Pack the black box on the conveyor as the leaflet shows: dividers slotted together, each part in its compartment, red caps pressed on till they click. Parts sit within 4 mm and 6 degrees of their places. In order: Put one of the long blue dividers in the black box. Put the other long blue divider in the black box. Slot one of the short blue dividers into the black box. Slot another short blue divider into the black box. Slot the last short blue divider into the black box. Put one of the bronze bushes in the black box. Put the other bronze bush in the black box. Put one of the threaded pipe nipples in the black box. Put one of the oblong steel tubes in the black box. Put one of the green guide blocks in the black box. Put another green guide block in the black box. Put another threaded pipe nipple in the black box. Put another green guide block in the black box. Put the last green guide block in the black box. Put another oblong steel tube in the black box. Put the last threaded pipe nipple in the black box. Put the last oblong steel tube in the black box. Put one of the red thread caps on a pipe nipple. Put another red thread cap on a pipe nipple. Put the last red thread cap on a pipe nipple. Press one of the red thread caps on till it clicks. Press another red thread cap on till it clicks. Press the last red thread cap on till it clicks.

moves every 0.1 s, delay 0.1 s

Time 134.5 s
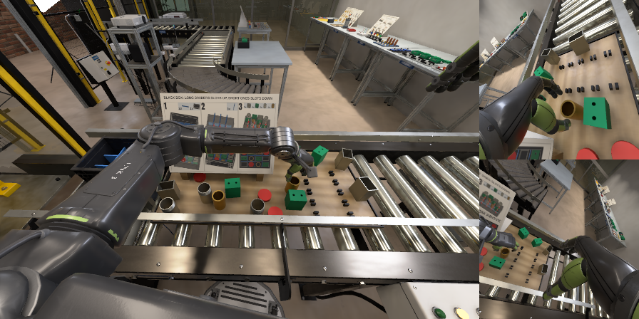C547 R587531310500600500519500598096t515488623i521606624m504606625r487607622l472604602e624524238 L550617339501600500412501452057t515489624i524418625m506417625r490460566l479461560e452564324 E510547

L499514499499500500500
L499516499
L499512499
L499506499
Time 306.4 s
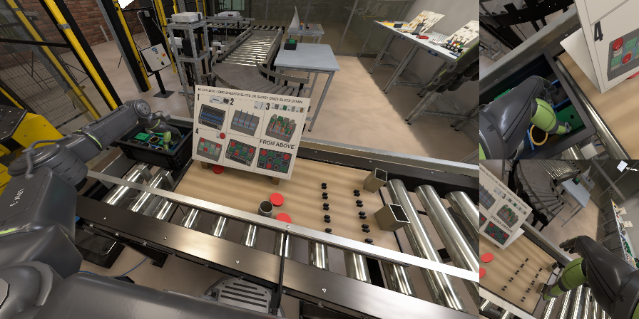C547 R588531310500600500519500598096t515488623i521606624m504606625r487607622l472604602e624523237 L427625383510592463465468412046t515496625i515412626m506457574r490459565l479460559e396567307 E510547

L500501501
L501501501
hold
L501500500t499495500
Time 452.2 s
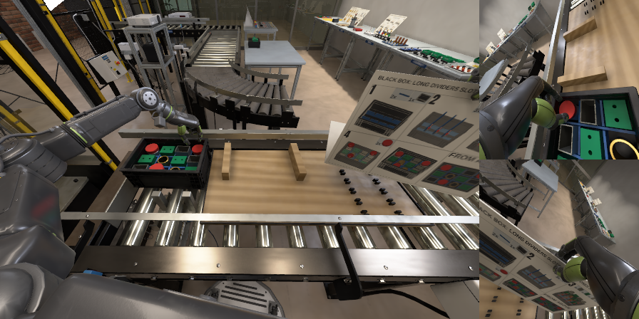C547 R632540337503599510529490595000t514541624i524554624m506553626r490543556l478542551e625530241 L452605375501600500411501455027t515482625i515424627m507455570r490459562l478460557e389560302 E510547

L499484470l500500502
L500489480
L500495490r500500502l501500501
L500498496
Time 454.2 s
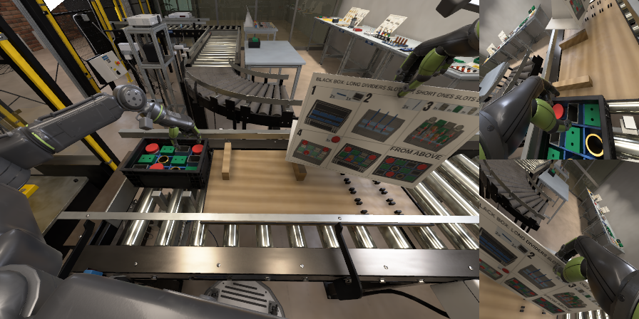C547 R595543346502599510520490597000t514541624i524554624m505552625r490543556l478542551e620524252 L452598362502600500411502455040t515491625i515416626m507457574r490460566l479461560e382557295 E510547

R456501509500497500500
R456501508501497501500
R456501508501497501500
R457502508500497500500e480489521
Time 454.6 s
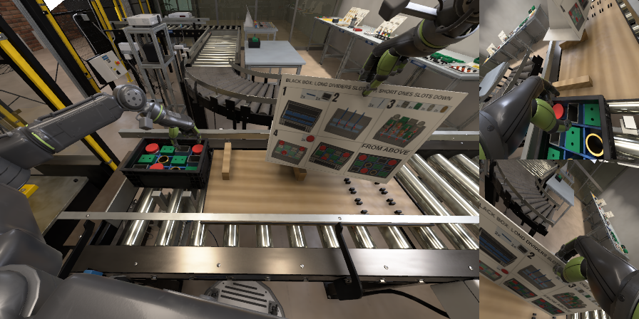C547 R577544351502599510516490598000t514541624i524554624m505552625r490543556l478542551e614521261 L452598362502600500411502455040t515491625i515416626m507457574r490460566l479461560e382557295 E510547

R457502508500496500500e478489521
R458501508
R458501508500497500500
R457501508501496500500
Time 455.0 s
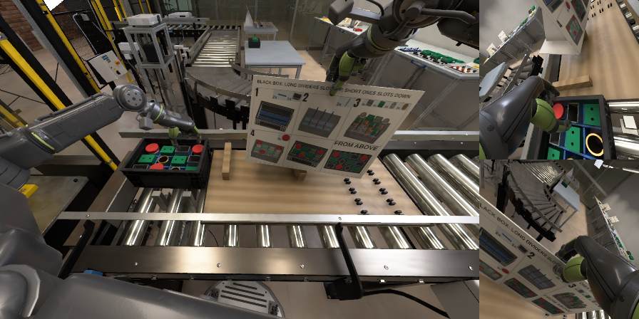C547 R558545355501599510511490599000t514541624i524554624m505552626r490543556l478542551e605517270 L452598362502600500411502455040t515491625i515416626m507457574r490460566l479461560e382557295 E510547

R457501508501496501500
R458501508500497501500
R460501507500497500500
R466501506
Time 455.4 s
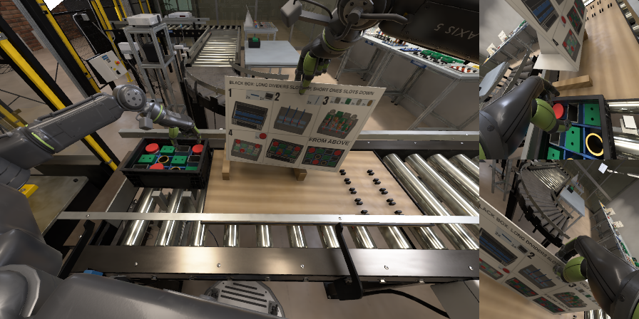C547 R540546360500600510506490599000t514541624i524554624m505552625r490543556l478542551e594515279 L452598362502600500411502455040t515491625i515416626m507457574r490460566l479461560e382557294 E510547

R473500505501498500500
R481499503
R488499501501499501500t501523489i498490496m499484490
hold
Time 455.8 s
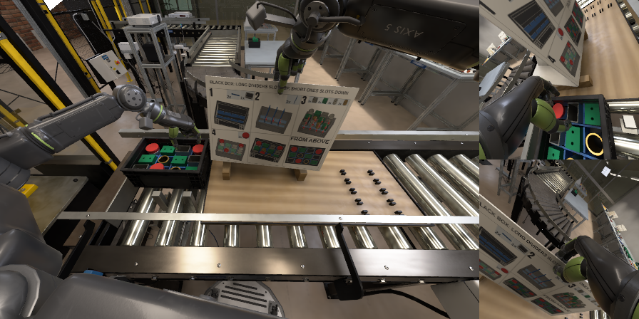C547 R527547363501599510503490599000t514541624i524554624m505552626r490543556l478542551e586514285 L452598362502600500411502455040t515491625i515416626m507457574r490460566l479461560e382557294 E510547

R499498499
hold
hold
hold
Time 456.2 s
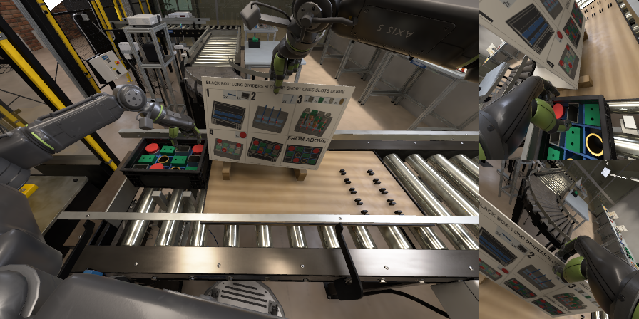C547 R525547363500599511503489599000t515540624i524554624m507552625r490543556l478542551e584514285 L452598362502600500411502455040t515491625i515416626m507457574r490460566l479461560e382557294 E510547

hold
hold
R502499497
hold
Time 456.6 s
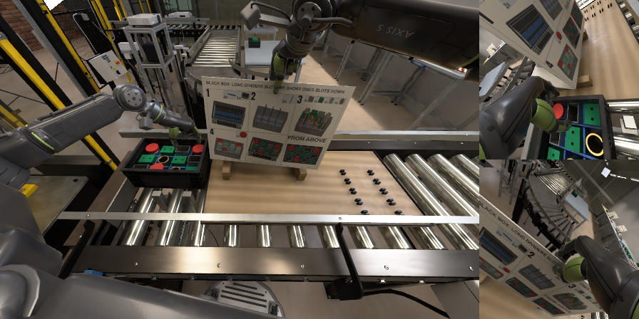C547 R525547363500599511503489599000t515540624i524554624m507551625r490543556l478542551e584514285 L452598362502600500411502455040t515491625i515416626m507457574r490460566l479461560e382557294 E510547

hold
hold
R502500497500499500500
R503504496500498500500
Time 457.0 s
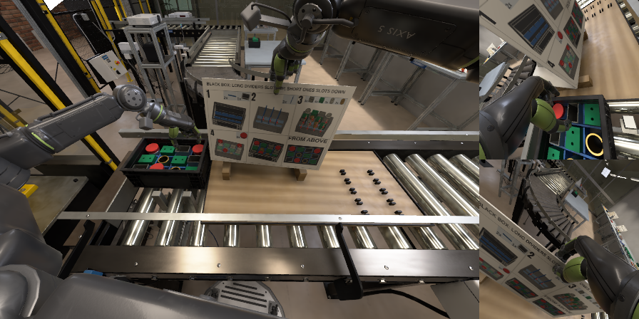C547 R526548363500599511503489599000t515540624i524554624m507551625r490543556l478542551e585514285 L452598362502600500411502455040t515491625i515416626m507457574r490460566l479461560e382557294 E510547

R505509494500497500500
R507512492500496500500e511504497
R506513493500496500500
R504511496500497500500t501524489
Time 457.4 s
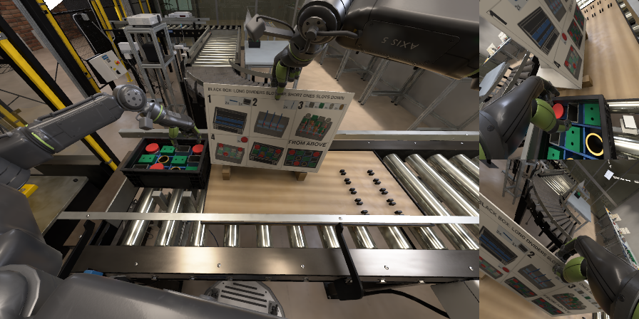C547 R527552361500599510498490599000t515540624i524554624m507551625r490543556l478542551e588516284 L452598362502600500411502455040t515491625i515416626m507457574r490460566l479461560e382557294 E510547

R502509502
R501506509
R501505515
R501504518
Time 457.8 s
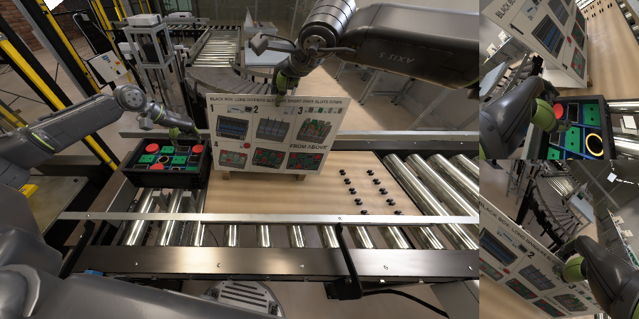C547 R528557363500600510496490599000t516540624i524554624m507551625r490543556l478542551e589518285 L452598362502600500411502455040t515491625i515416626m507457574r490460566l479461560e382557295 E510547

R501504519
R501505520
R501507521501500500500
R501509521
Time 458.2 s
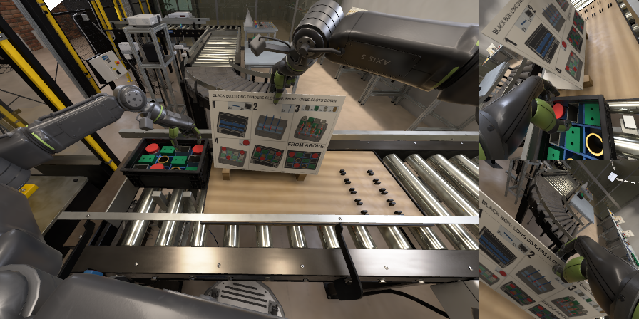C547 R528559370500600510496490599000t516540624i524555624m507551625r490543556l478542551e585521289 L452598362502600500411502455040t515491625i515416626m507457574r490460566l479461560e382557294 E510547

R500509519
R500509516
R500508513
R500507509
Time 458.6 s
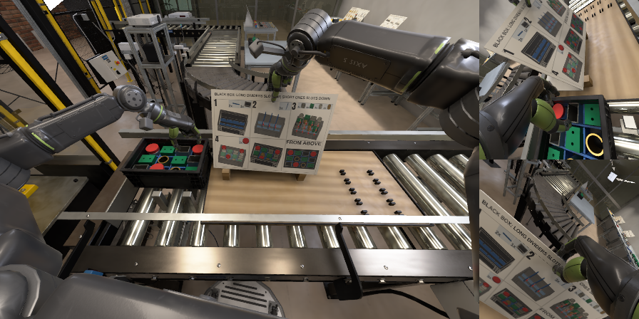C547 R529562381500600510496490599000t516541623i524556625m508552625r490543556l478542551e580525293 L452598362502600500411502455040t515491625i515416626m507457574r490460566l479461560e382557294 E510547

R500505506
R500504503t500517493i497491496m497487492
Rt500506498i499497499m499495498
Rt500499500i500501500m499501500
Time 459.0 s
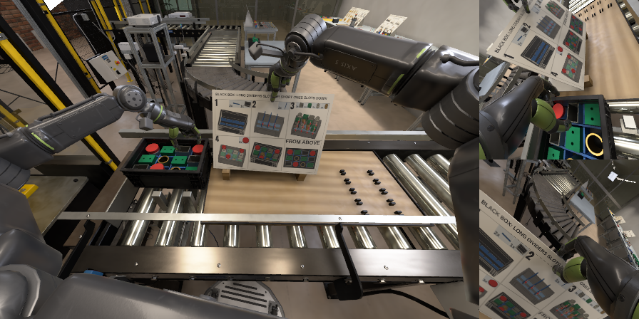C547 R529564385500600509496491599000t516541623i524557625m508552626r490543556l478542551e577527295 L452598362502600500411502455040t515491625i515416626m507457574r490460566l479461560e382557294 E510547

Rt499497500i501503500m499503500
Rt500495500i500504500m500504499
Rt499481501i501516500m500515498r500498504l500498503
Rt499473500i501521499m500524498l500499503
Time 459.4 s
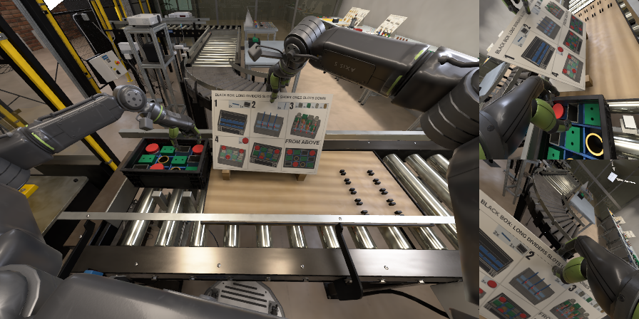C547 R529565385500600510496490599004t516539623i525560625m508555626r490543556l478542551e577527295 L452598362502600500411502455040t515491625i515416626m507457574r490460566l479461560e382557294 E510547

Rt499481500i499519499m499525497r500498507l500499504
Rt500491500i499508500m497517498r500499504l501499502
Ri499498501m498503501l501498504
Rt500501501m499496502r500500502
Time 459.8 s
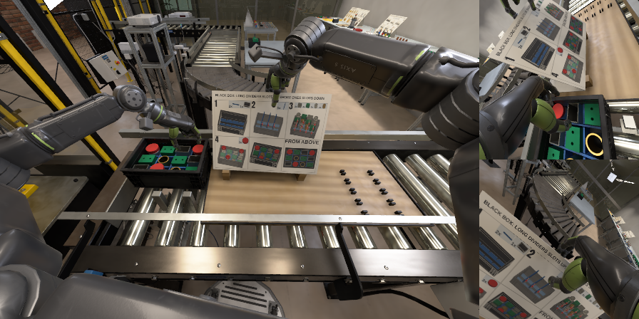C547 R529565385500599510496490599051t515515624i524581624m507582623r490541562l478541555e578527295 L452598362502600500411502455040t515491625i515416626m507457574r490460566l479461560e382557294 E510547

Rt500501500m500494502l501499503
Rr500500502
Rr500500502l500500502
hold
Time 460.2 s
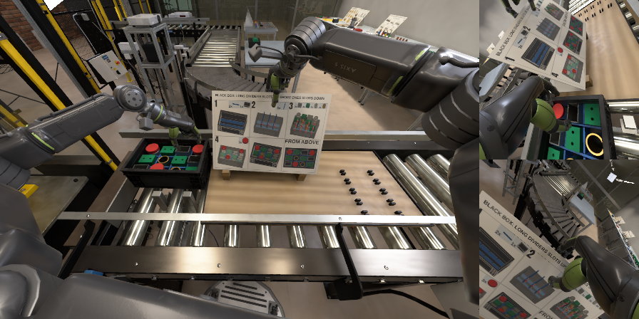C547 R529565385500599510496490599046t515517624i524577625m506578625r490541565l479539558e578527295 L452598362502600500411502455040t515491625i515416626m507457574r490460566l479461560e382557294 E510547

R501498498
R501494499
R501488499
R501479498
R502472497t500494500i500506500m500506500
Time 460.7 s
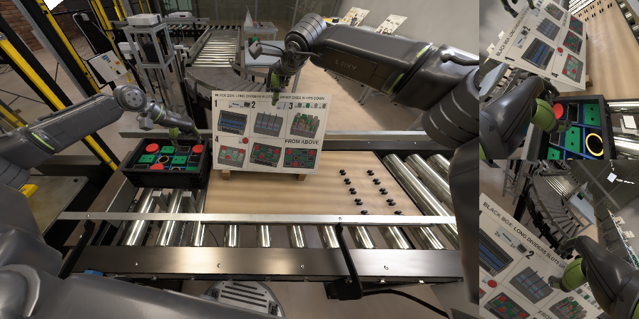C547 R529563385500599510496490599046t515517624i524577625m506578625r490541565l478539559e577526295 L452598362502600500411502455040t515491625i515416626m507457574r490460566l479461560e382557294 E510547

R508472491t500493500i500507500m500507500
R515478483
R525486473
R533493466
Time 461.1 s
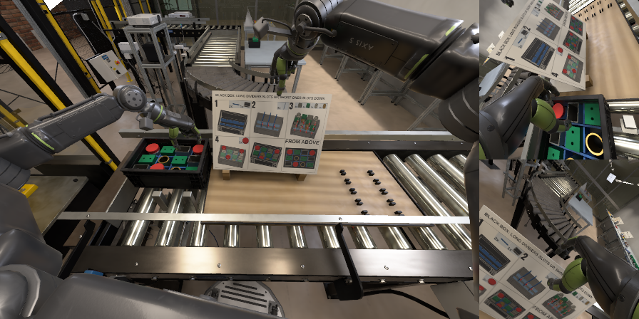C547 R532552381500599510496490599058t515511624i524583625m506584625r490541565l478539559e580521292 L452598362502600500411502455040t515491625i515416626m507457574r490460566l479461560e383557294 E510547

R537496461
R537498460
R537498460e539500468
R537498461
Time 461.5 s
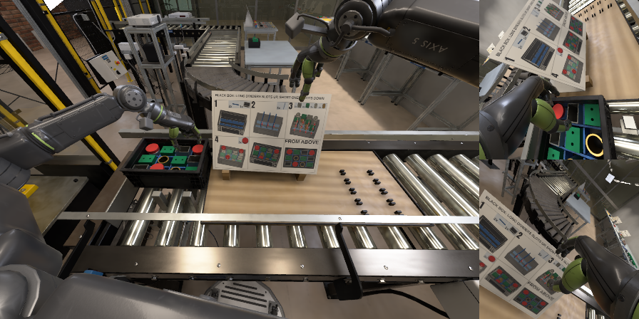C547 R545551366500599511496489599059t515510624i524584625m506584625r490541565l478539559e597520280 L452598362502600500411502455040t515491625i515416626m507457574r490460566l479461560e382557294 E510547

R536498460
R537498460
R538499460
R538499460
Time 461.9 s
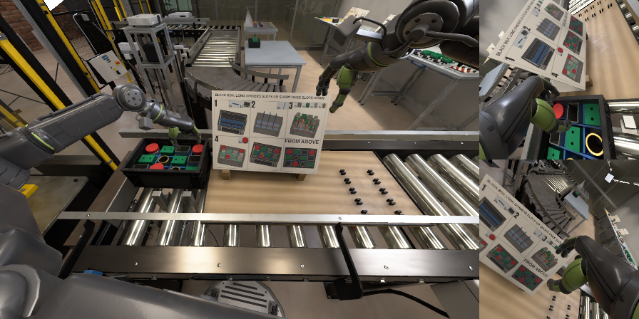C547 R560550349500599511496489599059t515510624i524584625m506584625r490541565l478539559e613522265 L452598362502600500411502455040t515491625i515416626m507457574r490460566l479461560e382557295 E510547

R536498462
R533498465
R524498473
R515499482
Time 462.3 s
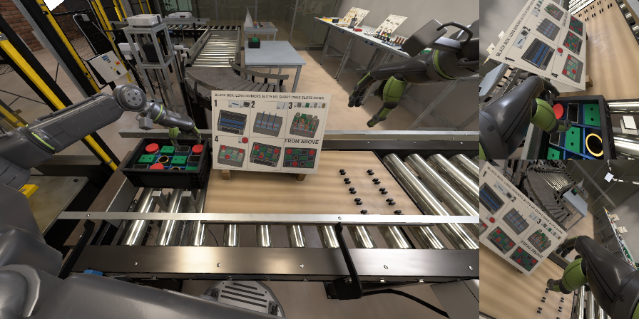C547 R575550334500599511496489599059t515510624i524584625m506584625r490541565l478539559e623529249 L452598362502600500411502455040t515491625i515416626m507457574r490460566l479461560e382557295 E510547

R507499491
R502499497
hold
hold
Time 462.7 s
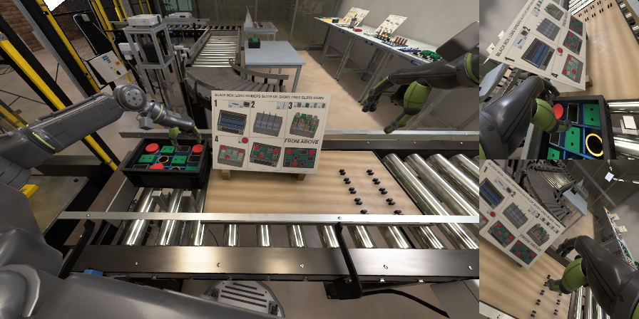C547 R579550329500599510496489599059t515510624i524584625m506584625r490541565l478539559e625531244 L452598362502600500411502455040t515491625i515416626m507457574r490460566l479461560e382557295 E510547

hold
hold
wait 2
R499499499
Re499496499
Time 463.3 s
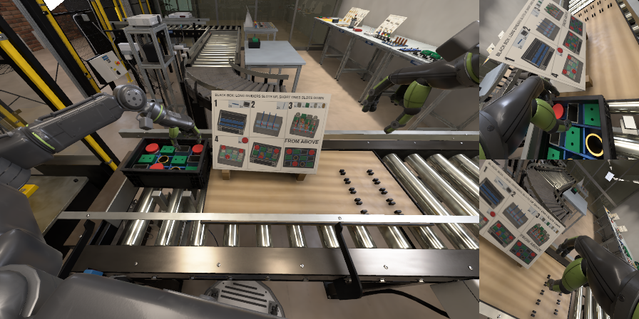C547 R579550329500599510496490599059t515510624i524584625m506584625r490541565l478539559e625531244 L452598362502600500411502455040t515491625i515416626m507457574r490460566l479461560e382557295 E510547

hold
hold
L500493499
L500487499
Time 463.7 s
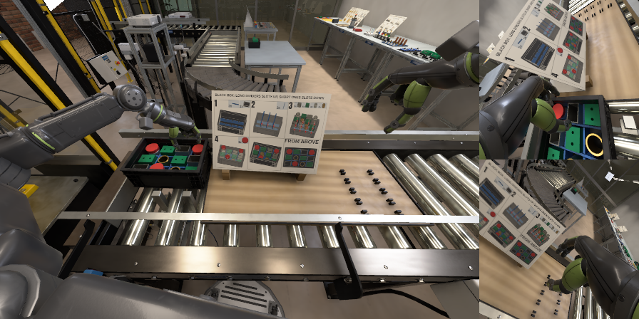C547 R579550329500599510496490599059t515510624i524584625m506584625r490541565l478539559e625530243 L452598362502600500411502455040t515491625i515416626m507457574r490460566l479461560e382557295 E510547

L501477499
L501469499
L500464500
L500467499
